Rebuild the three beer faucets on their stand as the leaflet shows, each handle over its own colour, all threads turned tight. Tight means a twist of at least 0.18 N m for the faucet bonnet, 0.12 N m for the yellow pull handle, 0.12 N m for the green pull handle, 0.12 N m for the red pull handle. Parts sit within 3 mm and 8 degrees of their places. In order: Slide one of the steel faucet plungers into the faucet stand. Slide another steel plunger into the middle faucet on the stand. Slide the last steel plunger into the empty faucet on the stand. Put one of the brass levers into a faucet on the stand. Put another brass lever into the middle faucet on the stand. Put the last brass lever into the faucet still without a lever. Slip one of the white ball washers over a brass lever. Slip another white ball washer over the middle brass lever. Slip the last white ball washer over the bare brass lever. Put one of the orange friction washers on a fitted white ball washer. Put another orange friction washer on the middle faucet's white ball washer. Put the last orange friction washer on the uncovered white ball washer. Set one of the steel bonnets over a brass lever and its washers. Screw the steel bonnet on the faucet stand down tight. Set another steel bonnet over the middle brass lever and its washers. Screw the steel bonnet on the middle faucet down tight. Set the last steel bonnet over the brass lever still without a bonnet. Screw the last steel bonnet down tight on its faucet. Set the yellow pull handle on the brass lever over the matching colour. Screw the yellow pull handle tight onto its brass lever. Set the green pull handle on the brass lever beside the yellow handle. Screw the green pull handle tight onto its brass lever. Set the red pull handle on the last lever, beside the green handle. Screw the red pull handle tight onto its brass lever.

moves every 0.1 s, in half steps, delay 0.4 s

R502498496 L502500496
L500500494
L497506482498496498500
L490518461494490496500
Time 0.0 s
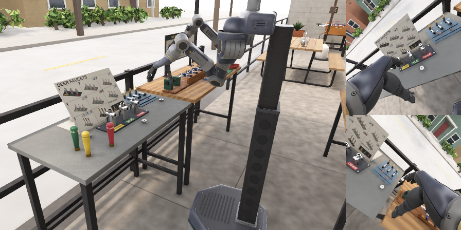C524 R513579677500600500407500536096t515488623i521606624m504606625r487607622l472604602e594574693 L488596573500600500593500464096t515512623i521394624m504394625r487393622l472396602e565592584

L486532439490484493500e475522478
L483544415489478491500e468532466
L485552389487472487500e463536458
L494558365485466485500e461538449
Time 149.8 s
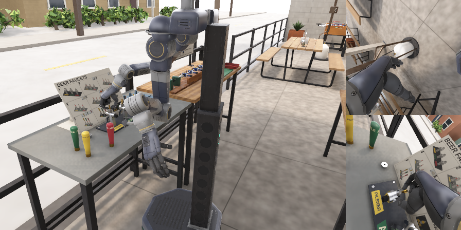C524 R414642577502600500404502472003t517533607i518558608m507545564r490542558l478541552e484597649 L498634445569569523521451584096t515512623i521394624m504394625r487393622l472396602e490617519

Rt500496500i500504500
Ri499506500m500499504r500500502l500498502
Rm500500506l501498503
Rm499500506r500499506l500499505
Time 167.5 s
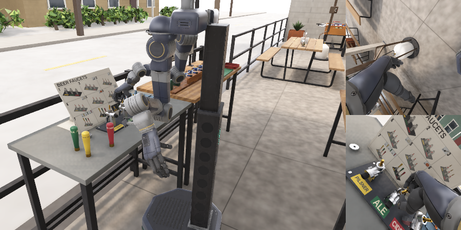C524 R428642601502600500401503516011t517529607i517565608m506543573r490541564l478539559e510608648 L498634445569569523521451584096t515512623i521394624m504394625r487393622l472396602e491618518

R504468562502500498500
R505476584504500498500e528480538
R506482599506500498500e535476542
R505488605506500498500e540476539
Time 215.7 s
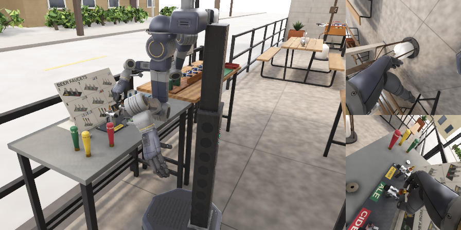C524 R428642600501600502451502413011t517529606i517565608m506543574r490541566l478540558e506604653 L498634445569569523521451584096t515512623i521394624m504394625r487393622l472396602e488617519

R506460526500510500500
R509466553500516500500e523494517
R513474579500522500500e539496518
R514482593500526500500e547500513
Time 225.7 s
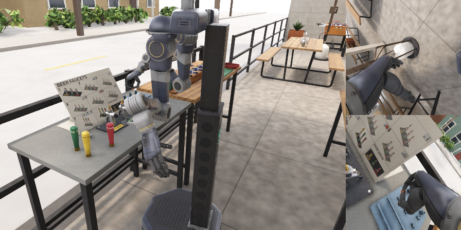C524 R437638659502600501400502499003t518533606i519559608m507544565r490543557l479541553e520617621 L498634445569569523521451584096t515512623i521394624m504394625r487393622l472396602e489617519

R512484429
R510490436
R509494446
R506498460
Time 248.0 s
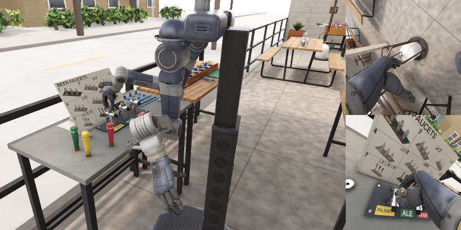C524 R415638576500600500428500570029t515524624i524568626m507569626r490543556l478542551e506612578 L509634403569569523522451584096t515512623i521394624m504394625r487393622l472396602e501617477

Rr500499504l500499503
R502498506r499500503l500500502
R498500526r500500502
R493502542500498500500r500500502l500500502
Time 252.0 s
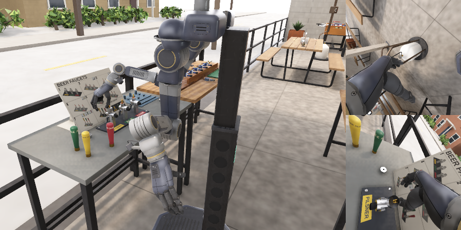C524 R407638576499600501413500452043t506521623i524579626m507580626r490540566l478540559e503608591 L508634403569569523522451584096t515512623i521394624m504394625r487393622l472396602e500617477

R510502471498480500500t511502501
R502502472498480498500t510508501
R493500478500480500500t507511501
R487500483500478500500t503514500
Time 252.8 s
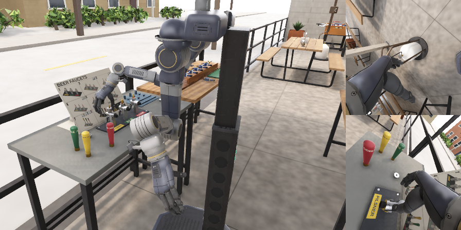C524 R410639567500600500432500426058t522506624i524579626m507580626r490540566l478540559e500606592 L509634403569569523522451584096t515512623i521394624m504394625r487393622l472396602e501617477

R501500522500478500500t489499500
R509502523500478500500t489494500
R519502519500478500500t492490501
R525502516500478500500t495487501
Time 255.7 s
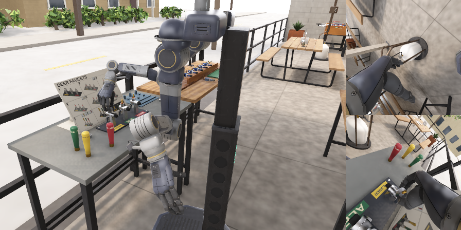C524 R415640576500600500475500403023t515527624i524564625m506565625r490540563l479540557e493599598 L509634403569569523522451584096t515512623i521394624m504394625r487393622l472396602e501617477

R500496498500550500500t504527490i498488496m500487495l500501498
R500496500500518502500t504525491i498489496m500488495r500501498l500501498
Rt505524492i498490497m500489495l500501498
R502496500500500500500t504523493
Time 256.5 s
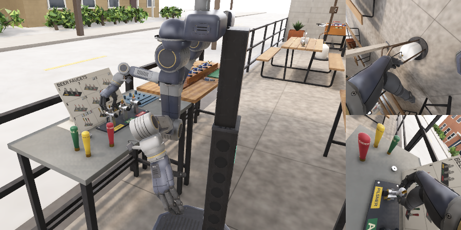C524 R415640576500600500421500439023t514527624i524564625m506565625r490541558l478541552e507609592 L509634403569569523522451584096t515512623i521394624m504394625r487393622l472396602e501617477

R502498498502598500500t505528490i498487496m499487495r500502499
R502498500502594500500m499486494
R502496500500560502500t507528490
Rt509528490
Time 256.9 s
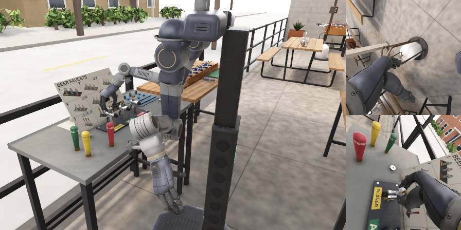C524 R415640576501600500410500457023t514527624i524565625m506566625r490542556l478542551e512612588 L509634403569569523522451584096t515512623i521394624m504394625r487393622l472396602e501617477

Rt511527491
Rt511526491i497489496m500486494
Rt512524492i497490497m500487495
Rt511523493
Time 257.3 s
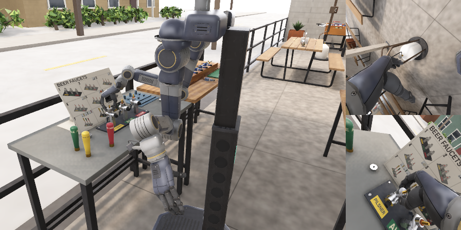C524 R415640576500600500400500510022t510527623i525563625m506566625r490543556l478542551e514614583 L509634402569569523522450584096t515512623i521394624m504394625r487393622l472396602e501617477

Rt506512497i499495498m499494497
R502498502500500500500t499500500i500499500m499500500
R502498502500496500500t499499500i500501500m500501500
R502498502500490500500t500498500i500502500m500502500
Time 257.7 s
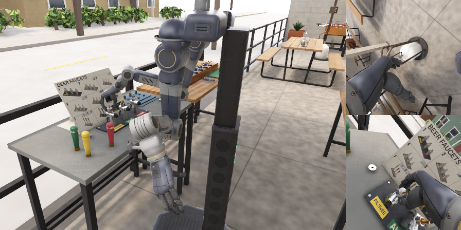C524 R415640576500600500400500510023t511527624i524564625m507566625r490543556l478542551e514614583 L509634402569569523522451584096t515512623i521394624m504394625r487393622l472396602e501617477

R504498500500478500500t500497500i500504500m500504500
R504500500500462500500t502495500i500506500m500506500r500499502l500499501
R502500500500454500500t503496500i500506500m500504500r500497503l501498505
R502498500500454500500t503498500i499504500r500499505l500499503
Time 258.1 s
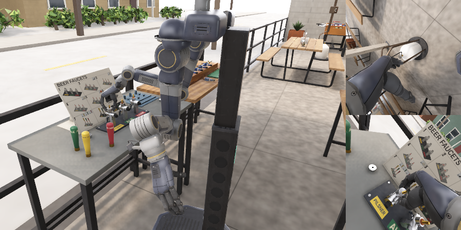C524 R415639576500600500400500507027t510525624i525565625m507568625r490543556l478542551e514614584 L509634402569569523522451584096t515512623i521394624m504394625r487393622l472396602e501617477

R502498500500466500500t502500500r500499503l501498503
Rt502501500r500500502l501498503
Rr500500502
R504500500500500500500r500500502l500500502
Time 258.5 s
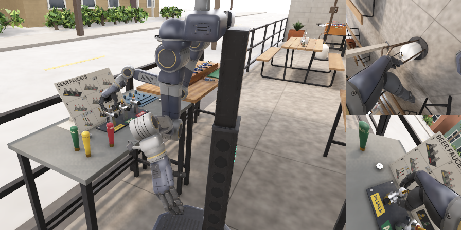C524 R415639576500600500402500478037t513520624i525572625m507573625r490541558l478540554e513613587 L509634403569569523522451584096t515512623i521394624m504394625r487393622l472396602e501617477

Rr500500502l500500502
Rr500500502
Rt500507500i500492500m500492500r500499503
Rt500503500i500499500m500498500l500501501
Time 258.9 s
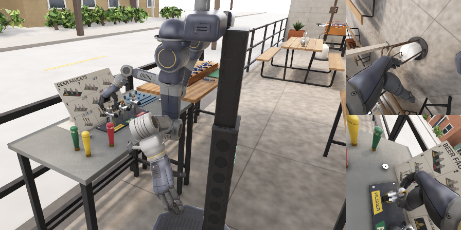C524 R415639576500600500405500468037t515521624i524573625m507573625r490541562l479538557e512612588 L509634403569569523522451584096t515512623i521394624m504394625r487393622l472396602e501617477

Rt501514497i499493499m499493498r499500500l500501499
Rt500498500i500495500m500495500r499500501l500500501
Ri500496500m500496500r500500501
Rt501508499i500498499m500497499r501500500l501500500
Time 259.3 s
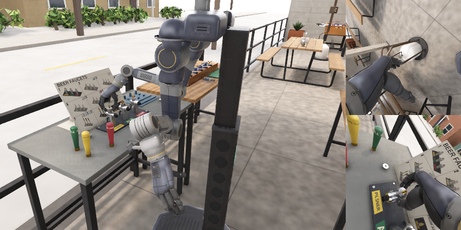C524 R415640576500600500405500468029t515524624i524568625m507569625r491540565l479539559e512612588 L509634403569569523522451584096t515512623i521394624m504394625r487393622l472396602e501617477

Rt502524494i499491497m499491496r500500497l501500498
Rt504536487i498485495m499485493l501500497
R502498500500514500500t503535486i498484495m499484493r500500497
R500498500500542500500t503535485i497482494m499482492r500500497l501500497
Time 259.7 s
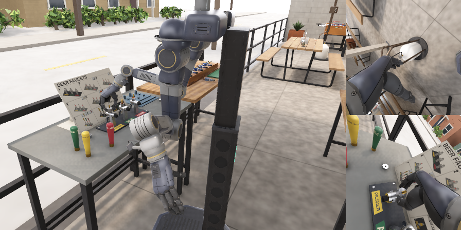C524 R415640576500600500405500468027t515524624i524566625m506567625r490540566l479539560e512612588 L509634402569569523522451584096t515512623i521394624m504394625r487393622l472396602e501617477

R500498500500562500500m500481492r500500497
R500498502500568502500t506535485r500500497l500500498
R500498504500554502500t510535485i498484494r500500497l500500498
R502498504500528500500
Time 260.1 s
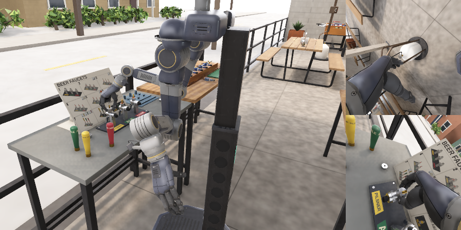C524 R415640576501600500402501482023t513528624i524564625m505566625r490540562l479539556e513613586 L509634403569569523522451584096t515512623i521394624m504394625r487393622l472396602e501617477

Rt516533487i498487496r500501498l500501498
Rt517531488i497489496m497482492
Rt517529489i497490496m497483493
R502498504500500500500t508515496i498495498m499491497
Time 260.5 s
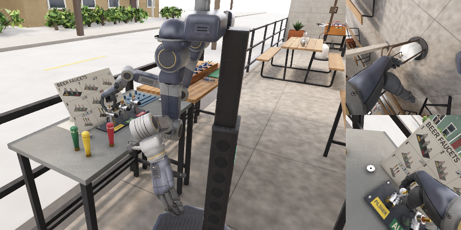C524 R415640575500600500402500518021t506528623i525562624m508567625r491540559l479539554e514614582 L509634402569569523522450584096t515512623i521394624m504394625r487393622l472396602e501617477

R502498504500498500500t498500500i500499500m501500500r500499501l500499501
R502498504500494500500t498499500i500501500m501501500
R504498504500490500500t499498500i500502500m501503500
R504498502500478500500t499498500i500503500m501504500
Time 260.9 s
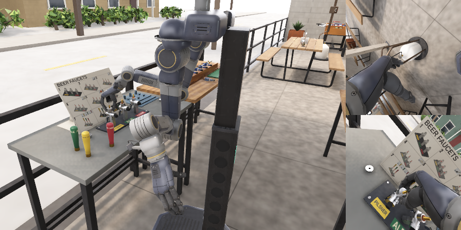C524 R415640576500600500402500519022t508528624i525563625m507567625r491541558l479540552e514614582 L509634402569569523522450584096t515512623i521394624m504394625r487393622l472396602e501617477

R504500500500462500500t502493500i500506500m500507500r500500502l500500501
R502500500500452500500t505495500i499507500m499503500l500500503
R502500500498454500500t506497500m498500500r499501504
R502498500498468502500t505500500r499501504l501499502
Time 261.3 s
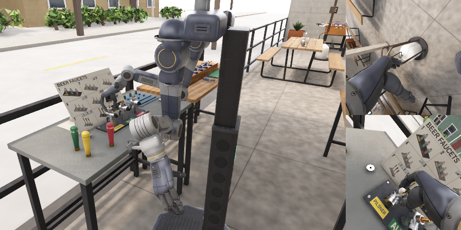C524 R415639576500600500400500509028t507525624i525566625m508570625r491539559l478539553e514614583 L509634402569569523522450584096t515512623i521394624m504394625r487393622l472396602e501617477

R502498500500486500500t504501500i499501500l501500502
R502498500500496500500r500500502
Rr500500502l500500502
Rr500500502
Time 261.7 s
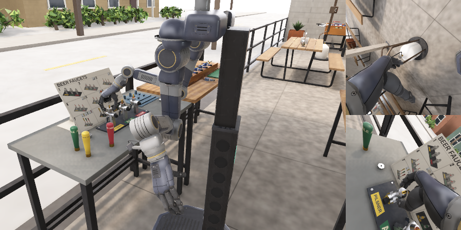C524 R415640576500600500403500478038t512520624i525573625m507573625r490540563l478539556e513613586 L509634403569569523522451584096t515512623i521394624m504394625r487393622l472396602e501617477

Rt500507500i500493500m500491500l500500502
Rt500511500i500489500m500489500
Rt500502500i500499500m500498499
Rt501513497i499497499m499496497r500500498l500501498
Rt503527490i498491496m499489494r500500497l501500497
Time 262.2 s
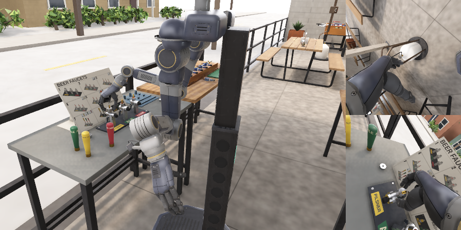C524 R415639576500600500403500476036t515521624i524573625m507572625r490540566l479538559e513613586 L509634402569569523522451584096t515512623i521394624m504394625r487393622l472396602e501617477

Rt504535486i498485495m499484493r500500497l501501497
R502498500500522500500r500500497l501501497
R500498500500564500500t503534486i498484495m499482493r500500497
R500498500500592500500r500500497l500500498
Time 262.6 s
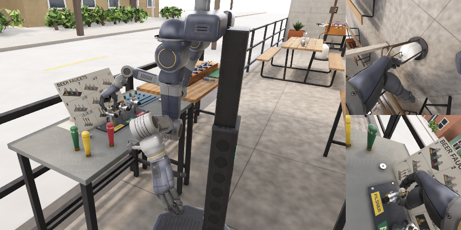C524 R415640576500600500403500476025t515526624i523566625m506567625r490540565l478539559e513613586 L509634402569569523522451584096t515512623i521394624m504394625r487393622l472396602e501617477

R502498502502600500500t508534486r500500497l500500498
R502498504502580502500t513533486i498487495m500480492l500500498
R502496506500540502500t517533486r500501497l500501498e484496501
Le498500500
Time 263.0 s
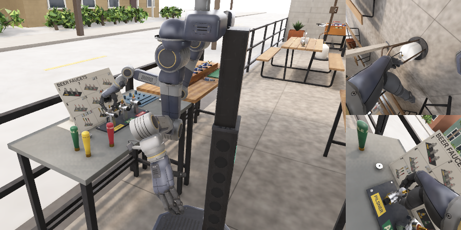C524 R415640576501600500400501507022t510528623i524564624m505567625r490540561l479540555e514614582 L509634402569569523522451584096t515512623i521394624m504394625r487393622l472396602e501617477

Rt520533486i497489496m499479491l500501498
hold
R504498502500500500500t521533486r500501499l500501499
hold
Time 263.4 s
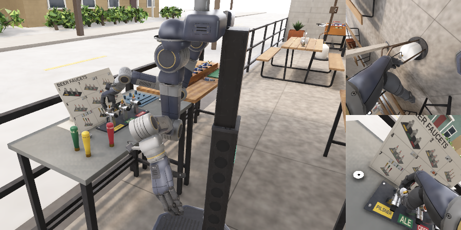C524 R415640575500600500413500549020t504530622i525562624m506568625r490541558l478540552e511613581 L509634402569569523522450584096t515512623i521394624m504394625r487393622l472396602e501617477

Rt522534485i496487495r500502499
hold
R502498502500500500500
Rt521535484
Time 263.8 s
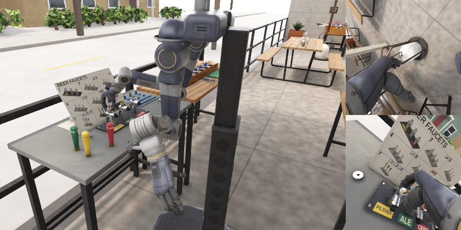C524 R415640575500600500413500548021t505529622i525562624m506568625r490542556l478542551e511613581 L509634402569569523522450584096t515512623i521394624m504394625r487393622l472396602e501617477

hold
hold
Rt514526491i498490497m499485494
Rt505508498i499497499m500495498
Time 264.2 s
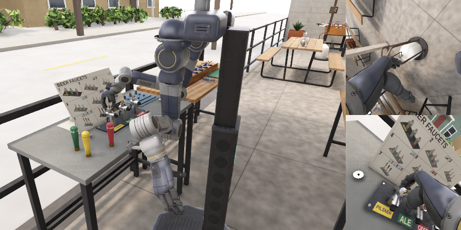C524 R415640575500600500412500547022t508529623i524563624m506568625r490543556l478542551e511613581 L509634402569569523522450584096t515512623i521394624m504394625r487393622l472396602e501617477

Rt500499500i500501500m500501500
Rt500498500i500502500m500502500
R504500500t501497500i500503500m500503500
Rt501496500i500504500m500504500
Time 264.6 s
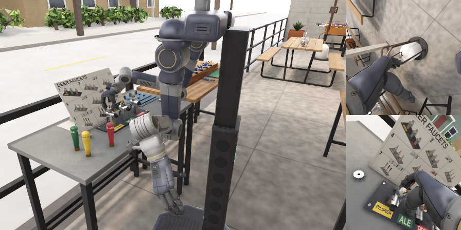C524 R415640576500600500412500547023t508528623i525564624m506568625r490543556l478542551e511613581 L509634402569569523522450584096t515512623i521394624m504394625r487393622l472396602e501617477

Rt504494500i499507500r500499502l500499501
Rt505497501i499507501m500501500r500498506l501498505
Rt505499501i499503501r500498504l500498504
Rr500497504l501499506
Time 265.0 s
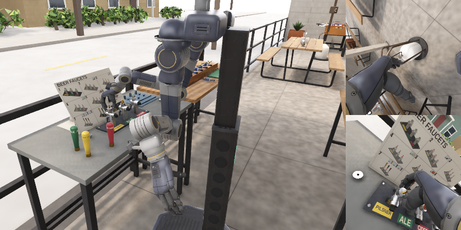C524 R415640576500600500412500548030t508524623i525567624m506571625r490543556l478542551e511613581 L509634402569569523522451584096t515512623i521394624m504394625r487393622l472396602e501617477

Rr500499505
Rt501500500l501500504
Rr500501503
R502494500t501495500i500505500m500505500
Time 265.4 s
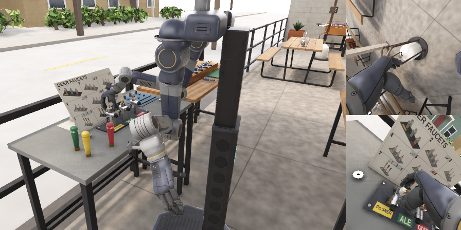C524 R415640576500600500412500548037t514521624i524573625m506573625r490540561l478540556e511613581 L509634402569569523522451584096t515512623i521394624m504394625r487393622l472396602e501617477

R502478502500504500500t501494500i500506500m500506500
R502462504
R502454500500498500500t500498500
R497460492500492500500
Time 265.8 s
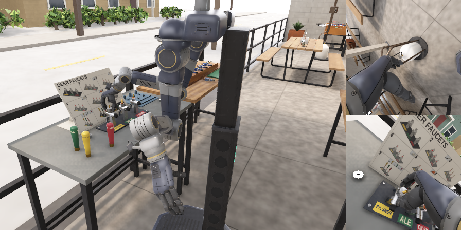C524 R415639576500600500412500548039t515520624i523574625m506574625r490540565l479540560e511613581 L509634402569569523522451584096t515512623i521394624m504394625r487393622l472396602e501617477

R486484475500480500500
R477510458500472498500
R475524452500468500500
R475528452500466500500
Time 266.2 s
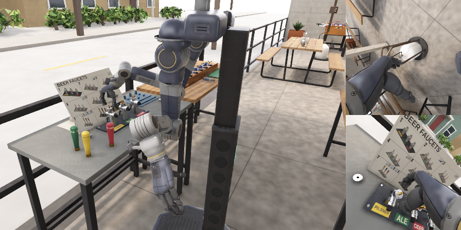C524 R414631575500600500412500547048t515515624i524578625m506579625r490540566l479540560e507612582 L509634402569569523522451584096t515512623i521394624m504394625r487393622l472396602e501617477

R477528454500468500500
R477530456500468502500
R477532456498468502500
R477534456498468502500
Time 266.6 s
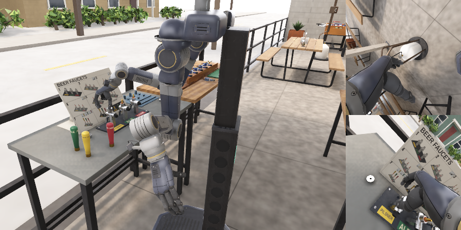C524 R408635565501600500403501525048t515515624i524578625m506579625r490540566l479540560e504610582 L509634402569569523522451584096t515512623i521394624m504394625r487393622l472396602e501617477

R477534458500468502500
R478536461500468500500
R478536461500468500500
R482536465498470502500
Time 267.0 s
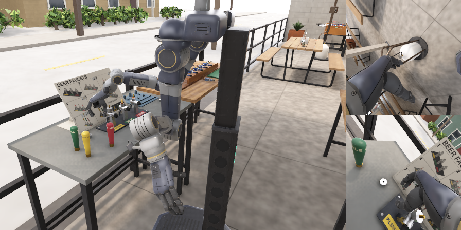C524 R403643555500600500400500501048t515515624i524579625m506579625r490540566l479540560e500609582 L509634402569569523522451584096t515512623i521394624m504394625r487393622l472396602e501617477

R486530473498476502500
R491524479500480502500
R495518486500486502500
R497514492498490500500
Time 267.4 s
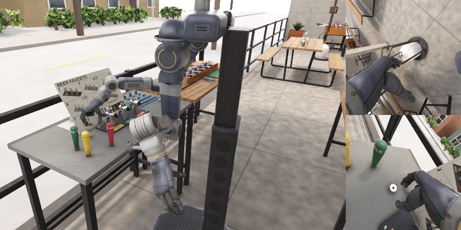C524 R397651546501600500403501476048t515515624i524579625m506579625r490540566l479540560e495606581 L509634402569569523522451584096t515512623i521394624m504394625r487393622l472396602e501617477

hold
hold
R502498500500500502500
hold
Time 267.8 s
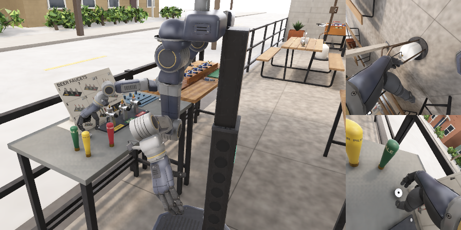C524 R395656542500600500406500465048t515515624i524579625m506579625r490540566l479540560e492604581 L509634402569569523522451584096t515512623i521394624m504394625r487393622l472396602e501617477

hold
R498508504
R494518506
R492520505
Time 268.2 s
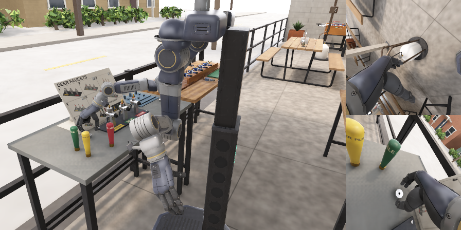C524 R395656542500600500407500464048t515515624i524579625m506579625r490540566l479540560e492604580 L509634402569569523522451584096t515512623i521394624m504394625r487393622l472396602e501617477

R494520506
R496520504
R500518502500500500500
R502514500
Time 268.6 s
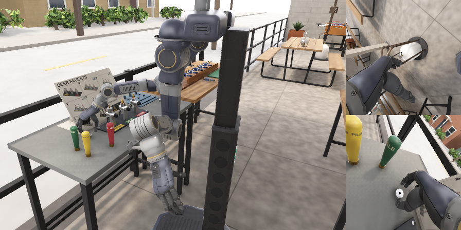C524 R394659543500600500407500464048t515515624i524579625m506579625r490540566l479540560e491603580 L509634402569569523522451584096t515512623i521394624m504394625r487393622l472396602e501617477

R502510500
hold
hold
hold
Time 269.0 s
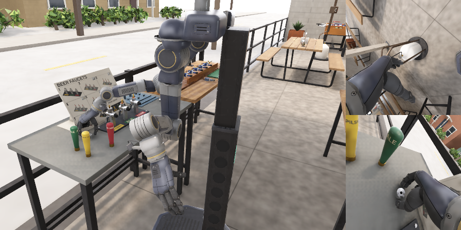C524 R393663543500600500407500464048t515515624i524579625m506579625r490540566l479540560e490602579 L509634402569569523522451584096t515512623i521394624m504394625r487393622l472396602e501617477

hold
hold
R504498502
hold
R502500502
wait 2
Rt500505500i500496500m500496500
